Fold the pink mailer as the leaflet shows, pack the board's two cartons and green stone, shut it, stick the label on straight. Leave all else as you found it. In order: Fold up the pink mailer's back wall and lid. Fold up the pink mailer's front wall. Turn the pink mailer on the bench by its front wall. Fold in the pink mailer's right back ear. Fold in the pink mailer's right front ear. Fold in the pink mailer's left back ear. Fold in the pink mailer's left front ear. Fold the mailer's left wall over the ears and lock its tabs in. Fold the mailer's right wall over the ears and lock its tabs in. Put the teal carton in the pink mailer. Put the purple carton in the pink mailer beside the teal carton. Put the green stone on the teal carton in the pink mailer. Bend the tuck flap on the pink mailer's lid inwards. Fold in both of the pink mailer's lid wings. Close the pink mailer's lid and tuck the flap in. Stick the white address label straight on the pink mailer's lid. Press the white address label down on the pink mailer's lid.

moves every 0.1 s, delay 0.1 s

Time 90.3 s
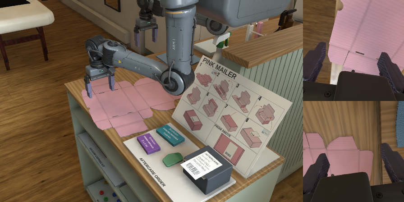C535 R495656608500600500583500556094e575612567 L447676520500600500583500556094e524629472

hold
B500502499
B498508496
B497517491
B495525487
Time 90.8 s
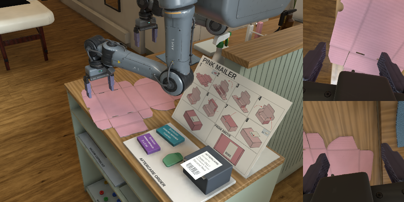C535 R495656607500600500583500555094e574612566 L446676520500600500583500555094e522629471

B494533483
B493540480
B492546476
B491552473
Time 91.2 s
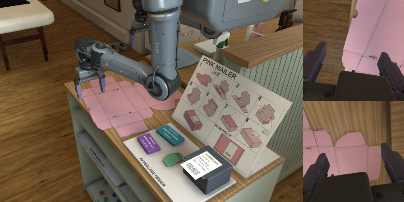C535 R489656601500600500586500550094e567612556 L436676516500600500586500551094e511629464

B490557471
B490561469
B489564467
B489567466
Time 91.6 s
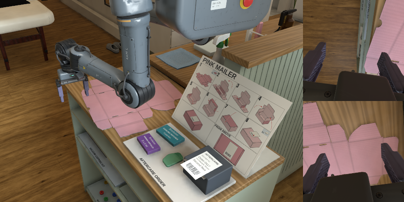C535 R479656590500600500591500542094e554612540 L418676511500600500591500542094e489629453

B489568465
B489568465
B489567465
B489565466
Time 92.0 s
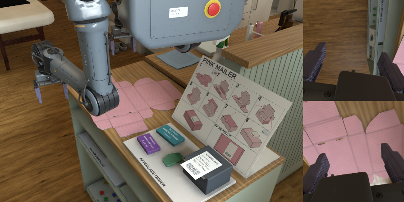C535 R466656579500600500595500532094e535612521 L397676507500600500595500532094e462629442

B489562468
B490559470
B491554472
B492548475
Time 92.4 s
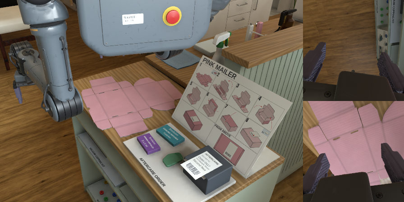C535 R454656571500600500597500523094e517612506 L378676506500600500597500523094e435629434

B493542478
B494535482
B495528486
B496520490
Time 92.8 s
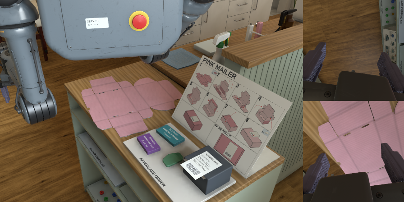C535 R445656566500600500599500516094e503612497 L366676506500600500599500516094e417629431

B497512493
hold
hold
hold
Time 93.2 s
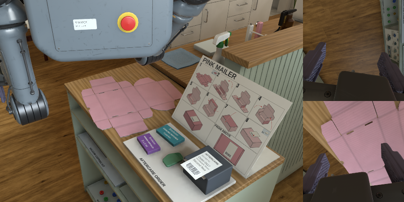C535 R444656565500600500599500515094e498612494 L363676506500600500599500515094e411629430

hold
hold
hold
hold
L500500502
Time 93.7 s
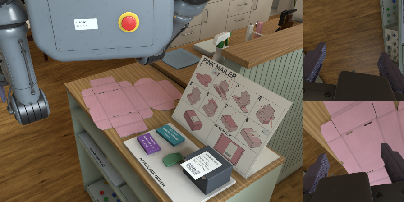C535 R444656565500600500599500515094e499612494 L363676507500600500599500515094e411629430

L502499510502503502500
L505497525506507505500
L511495540509510507500
L519492554512514509500
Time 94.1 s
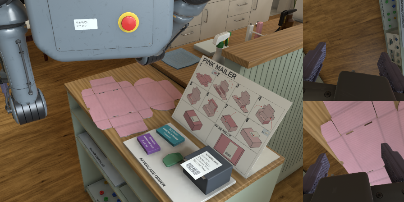C535 R444656565500600500599500515094e498612494 L365675514495600506600504508094e410629431

L531489563516518509500
L548488567519522507500e486500511
L566489563520526503500e484499511
L582491552520528499500e481498511
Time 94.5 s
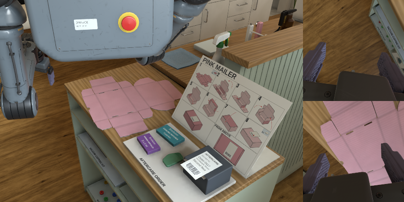C535 R444657565500600500599500515094e498613494 L382670542489594533597518481094e402629434

L594496535517530495500e481497509
L600502514513530491500e482497509
L596507493508529488500e482496508
L586513475502527487500e483496507
